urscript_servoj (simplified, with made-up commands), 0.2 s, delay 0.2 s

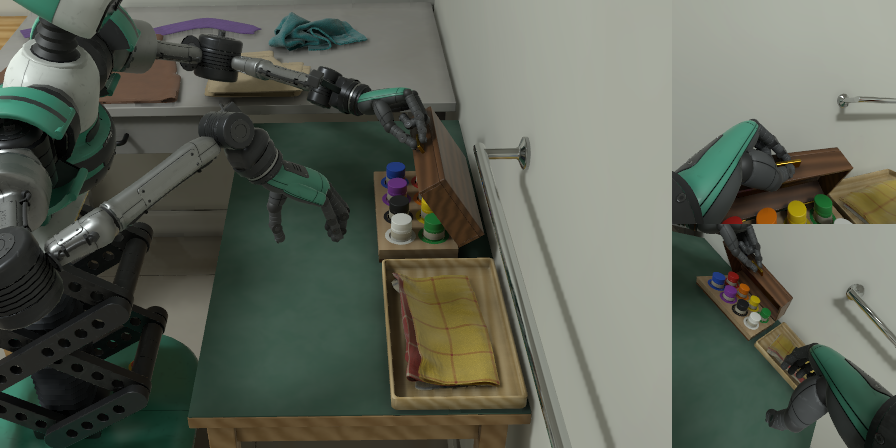R joints 106 80 -74 126 -101 71 -147, 506 -251 163, 0 0 -100, 97 25 0, 63, tips 15 8 124, 21 86 125, 4 86 125, -13 87 122, -27 89 109. L joints 75 39 -63 97 14 -21 91, 696 4 171, 43 -74 -52, -80 -5 -59, 0, tips 16 -38 124, 16 -56 126, 6 -44 67, -10 -41 60, -21 -41 54. Torso joints 132. Base. Camera 560 -1279 898, -1 82 -58, 100 -1 -2
right: servoj([1.8437, 1.3945, -1.2914, 2.1940, -1.7604, 1.2434, -2.5622])
right: rq_move(88)
right: set_thumb([0.015, 0.008, 0.124])
right: set_index([0.021, 0.086, 0.125])
right: set_middle([0.004, 0.086, 0.125])
right: set_ring([-0.013, 0.087, 0.122])
right: set_little([-0.027, 0.089, 0.109])
left: servoj([1.3156, 0.6841, -1.0919, 1.6943, 0.2377, -0.3609, 1.5874])
left: rq_move(255)
left: set_thumb([0.016, -0.038, 0.124])
left: set_index([0.016, -0.056, 0.126])
left: set_middle([0.006, -0.044, 0.067])
left: set_ring([-0.010, -0.041, 0.060])
left: set_little([-0.021, -0.041, 0.054])
set_torso([0.132])
set_base([0.000, 0.000, 0.0000])

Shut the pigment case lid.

left: servoj([1.2667, 0.7113, -1.0772, 1.7242, 0.1848, -0.2917, 1.5655])
left: set_thumb([0.016, -0.042, 0.123])
left: set_index([0.017, -0.051, 0.124])
left: set_little([-0.022, -0.040, 0.055])
set_base([0.000, 0.000, 0.0003])
